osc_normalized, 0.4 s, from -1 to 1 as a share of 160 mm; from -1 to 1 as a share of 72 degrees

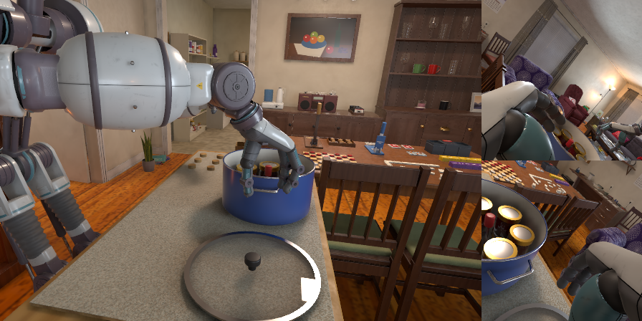R 817 -245 184, -1 0 -100, 84 54 0, 71, tips 21 12 153, 33 104 155, 9 103 154. L 600 332 263, -1 -97 -25, -98 6 -16, 84, tips 22 -6 153, 34 -110 155, 9 -110 154. Base. Camera 838 -847 442, -13 94 -32, 99 15 4

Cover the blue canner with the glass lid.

[-0.083, -0.402, -0.284, -0.003, -0.004, 0.295, -0.19, 0.000, 0.000, 0.000, 0.000, 0.000, 0.000, 0.000, 0.000, 0.000, 0.000, 0.000, 0.000, 0.000, 0.000, 0.000, -0.41, 0.000, 0.000, 0.000, 0.000, 0.000, 0.000, 0.000, 0.000, 0.000, 0.000, 0.000, 0.000]
